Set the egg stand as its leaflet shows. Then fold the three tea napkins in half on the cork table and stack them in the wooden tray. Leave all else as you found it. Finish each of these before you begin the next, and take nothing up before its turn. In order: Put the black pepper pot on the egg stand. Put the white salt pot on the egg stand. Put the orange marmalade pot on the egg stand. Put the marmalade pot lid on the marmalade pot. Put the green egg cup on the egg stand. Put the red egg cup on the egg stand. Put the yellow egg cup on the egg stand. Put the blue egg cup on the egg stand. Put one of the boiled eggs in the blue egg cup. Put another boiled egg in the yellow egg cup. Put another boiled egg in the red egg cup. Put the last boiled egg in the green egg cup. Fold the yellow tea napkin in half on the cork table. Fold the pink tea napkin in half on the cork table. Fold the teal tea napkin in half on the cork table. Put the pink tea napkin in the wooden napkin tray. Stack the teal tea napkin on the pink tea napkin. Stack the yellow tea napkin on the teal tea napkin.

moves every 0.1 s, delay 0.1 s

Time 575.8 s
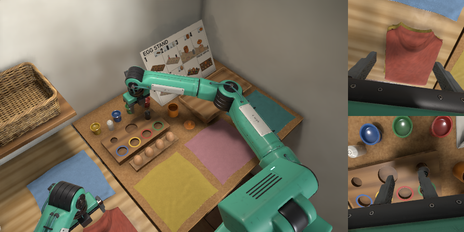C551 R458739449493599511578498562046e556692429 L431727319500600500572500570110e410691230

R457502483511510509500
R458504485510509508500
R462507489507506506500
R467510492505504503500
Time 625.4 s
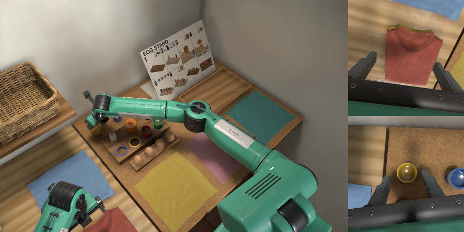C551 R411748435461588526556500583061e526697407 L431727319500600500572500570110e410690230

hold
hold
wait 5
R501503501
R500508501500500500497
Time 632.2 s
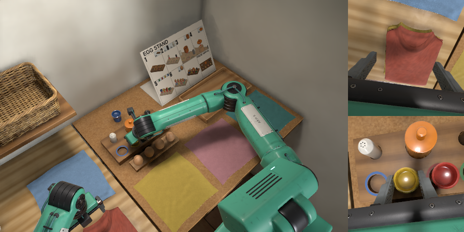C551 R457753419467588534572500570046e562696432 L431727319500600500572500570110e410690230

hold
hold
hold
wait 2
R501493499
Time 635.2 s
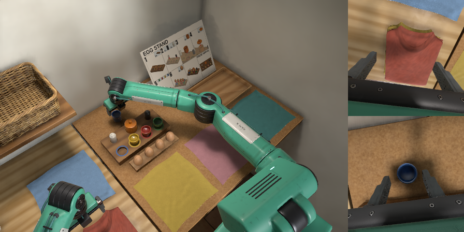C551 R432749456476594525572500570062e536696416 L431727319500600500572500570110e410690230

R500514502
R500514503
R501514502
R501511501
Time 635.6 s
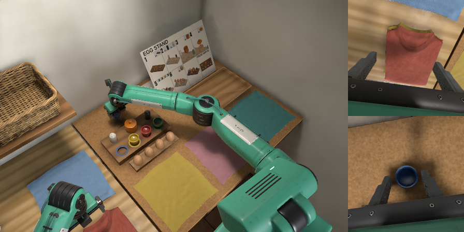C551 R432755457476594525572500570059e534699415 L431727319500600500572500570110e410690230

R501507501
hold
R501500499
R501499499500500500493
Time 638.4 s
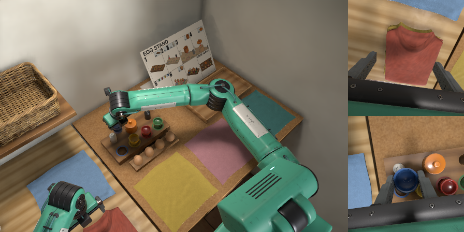C551 R441731419476594525572500570045e546685423 L431727319500600500572500570110e410690230

R508517473
R504525486
R501526495
R500522498
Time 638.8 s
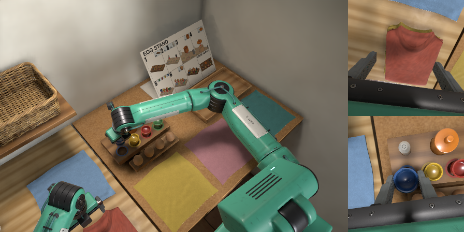C551 R444738407476594525572500570045e546688423 L431727319500600500572500570110e410690230

R501516499
R501510500
R501504500
hold
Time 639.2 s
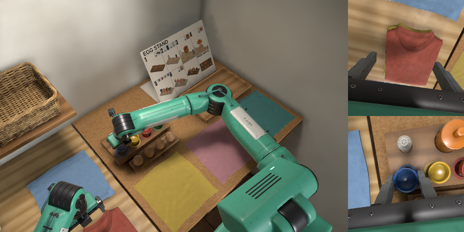C551 R444746407476594525572500570045e546692423 L431727319500600500572500570110e410690230

hold
hold
R502502500
R502506501
R501509501
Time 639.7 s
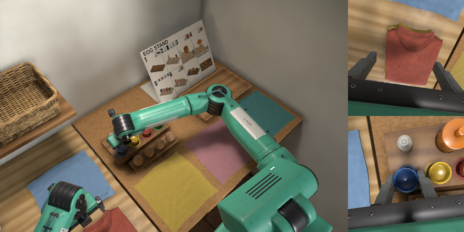C551 R444747407476594525572500570045e546693423 L431727319500600500572500570110e410690230

R501510500
R501510499
R501509500
R501507500
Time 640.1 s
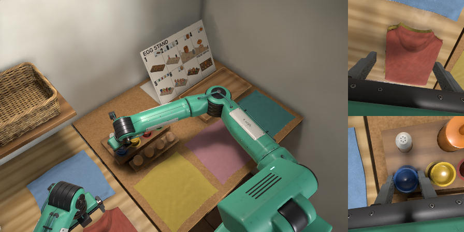C551 R444751407476594525572500570045e545695423 L431727319500600500572500570110e410690230

R501506500
R502503500
hold
hold
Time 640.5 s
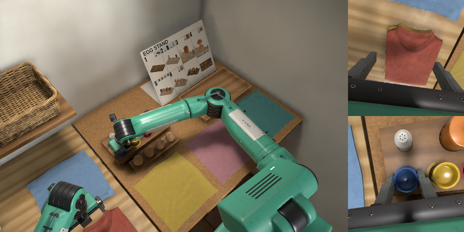C551 R444754407476594525572500570045e545696423 L431727319500600500572500570110e410690230

hold
R501500500500500500514
hold
hold
hold
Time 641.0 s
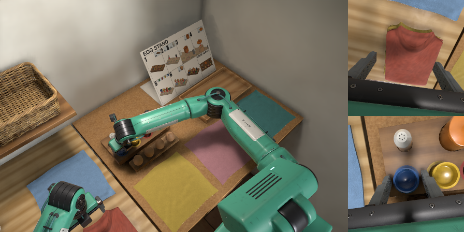C551 R444754407476594525572500570059e545696423 L431727319500600500572500570110e410690230

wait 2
R502493499
R503486498
R504477497
R506473496499502500500
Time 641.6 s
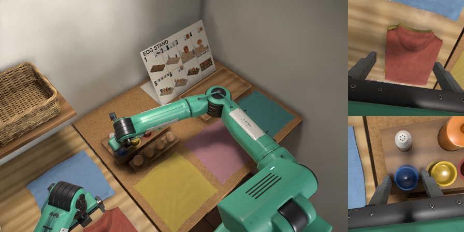C551 R444751406476594525572500570059e546695423 L431727319500600500572500570110e410690230

R508477495498506499500
R510487494496510498500
R511495493494512498500
R512499494494514498500
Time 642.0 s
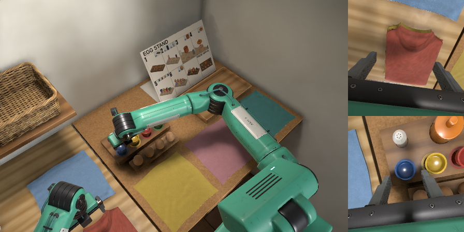C551 R447743404480595523578501562059e546690424 L431727319500600500572500570110e410690230

R512501494494516498500
R512500493493516497500
R512500492493516497500
R513500492493515497500
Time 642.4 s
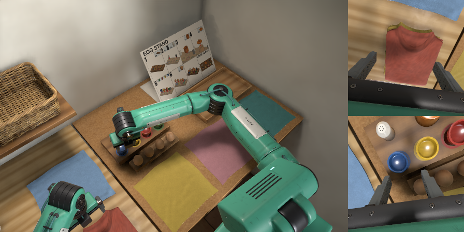C551 R452743401488598517590503543059e546691424 L431727319500600500572500570110e410690230

R513501493493515498500
R512501493493516498500
R512500493493516497500
R511500493493515497500
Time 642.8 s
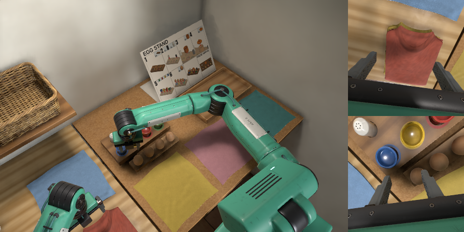C551 R457744398495599510598503521059e547693424 L431727319500600500572500570110e410690230

R511500494494513498500
R510501495495511498500
R510504494497508499500
R511508493498506499497
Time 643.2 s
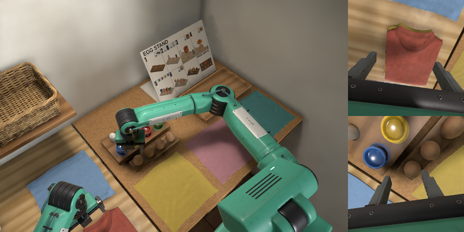C551 R461745396500600502600500501059e549695426 L431727319500600500572500570110e410690230

R510509495
R507507497499501500500
hold
R502501499
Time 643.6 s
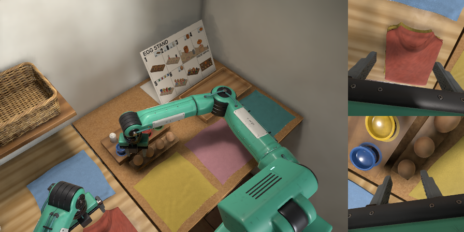C551 R464748394500600500600500498056e551697426 L431727319500600500572500570110e410690230

hold
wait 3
R501504500
R501510500
R502516500
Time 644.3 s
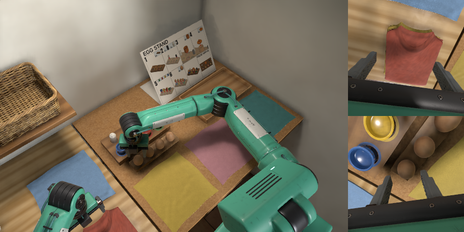C551 R464750394500600500600500499056e551698426 L431727319500600500572500570110e410690230

R502519500500500500497
R501520500
R501519500
R501514500
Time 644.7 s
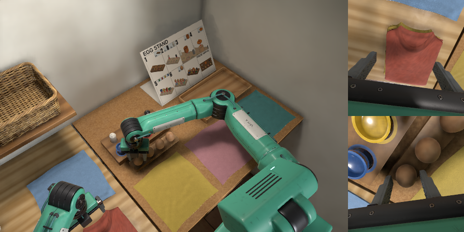C551 R464758394501600500600499499053e551702426 L431727319500600500572500570110e410690230

R501509500
R501504500
hold
hold
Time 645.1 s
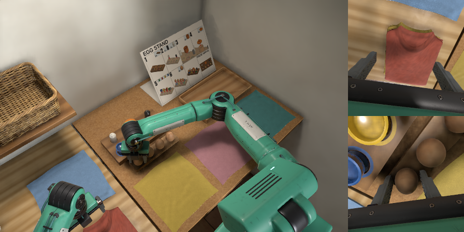C551 R464761394500600500600500499053e551704426 L431727319500600500572500570110e410690230

R502499500500500500496
hold
hold
R501499500500500501496
hold
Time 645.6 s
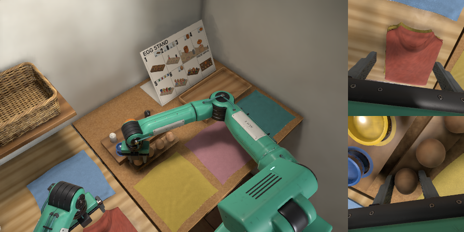C551 R464761394500600500600500499045e551704426 L431727319500600500572500570110e410690230

R502499500500500500496
hold
R501499499500500500496
hold
hold
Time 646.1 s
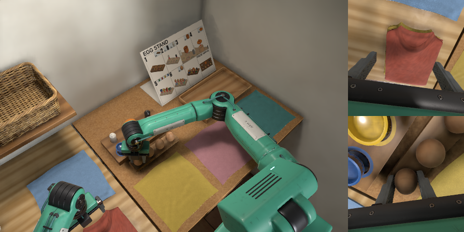C551 R464761394500600500600500499042e551704426 L431727319500600500572500570110e410690230

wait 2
R501494500
R501487500
R502476500
R501468500
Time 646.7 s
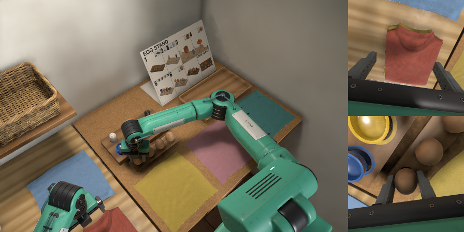C551 R464758394500600500600500499042e551703426 L431727319500600500572500570110e410690230

R499461502
R495460504
R484469510
R474481516
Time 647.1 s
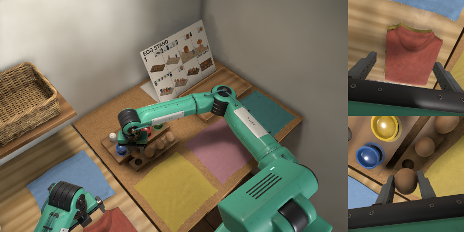C551 R462743395500600500600500499042e550696426 L431727319500600500572500570110e410690230

R470492519
R471497519
R477502516
R483504513
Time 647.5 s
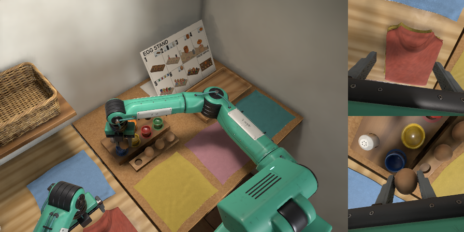C551 R449740403501600500600499498042e542693421 L431727319500600500572500570110e410690230

R490506509
R496507505
hold
hold
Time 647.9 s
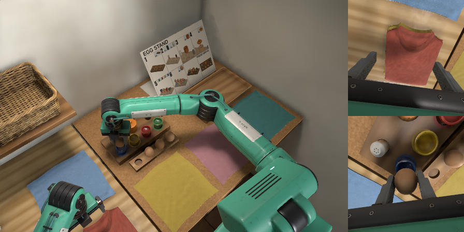C551 R445743406500600500600500499042e538694418 L431727319500600500572500570110e410690230

R501499500
R501499500
hold
R501502500
R501505500
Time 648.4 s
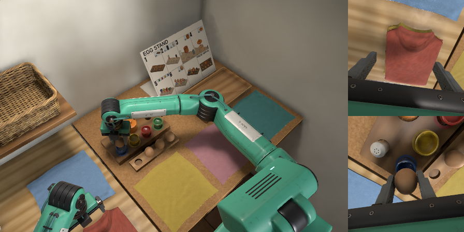C551 R445743406500600500600500499042e538694418 L431727319500600500572500570110e410690230

R501508500
R501508500
R502508500
R502508500
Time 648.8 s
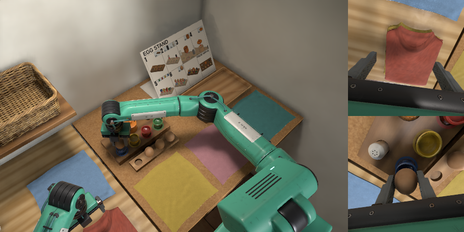C551 R445747406500600500600500499042e538696418 L431727319500600500572500570110e410690230

R501507500
R501506500
hold
hold
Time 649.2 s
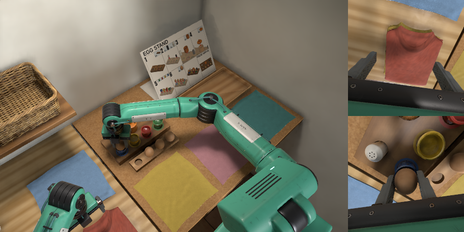C551 R445750406500600500600500499042e537697418 L431727319500600500572500570110e410690230

hold
R501499500500500500514
hold
hold
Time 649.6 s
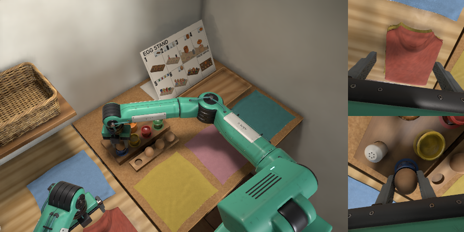C551 R445750406500600500600500499056e537697418 L431727319500600500572500570110e410690230

hold
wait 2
R502493500
R502486500
R502477500
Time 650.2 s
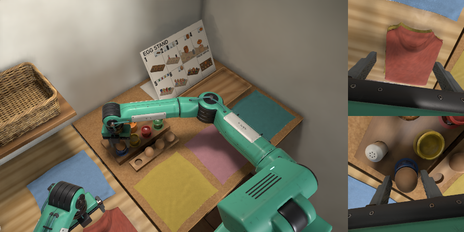C551 R445749406500600500600500499056e537697418 L431727319500600500572500570110e410690230

R503471499
R509471499
R518477499
R530490499
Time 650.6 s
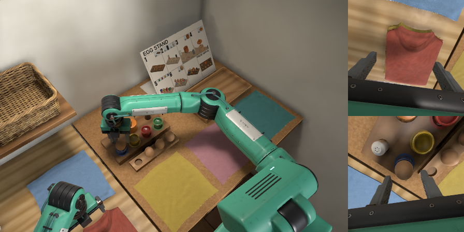C551 R447738406500600501600500498056e538692419 L431727319500600500572500570110e410690230

R539501498
R546507498
R548510497
R542516497
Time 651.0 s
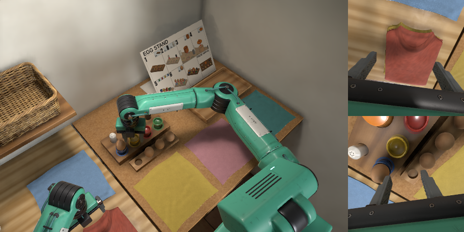C551 R463738406500600501600500498056e551692427 L431727319500600500572500570110e410690230

R534523497
R521528498
R510529498
R503526498
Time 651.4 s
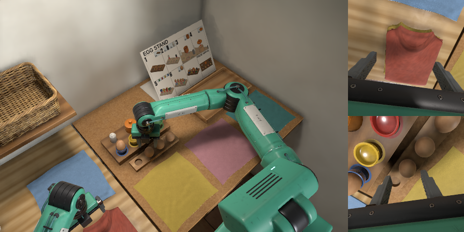C551 R475750405500600500600500498056e564699432 L431727319500600500572500570110e410690230

R502522499
R502519500
R502518500500500500497
R501514500
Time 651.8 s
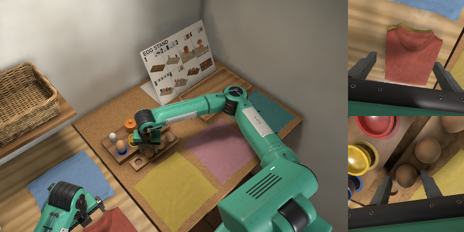C551 R475759404500600500600500499053e564703432 L431727319500600500572500570110e410690230

R501510500
hold
hold
hold
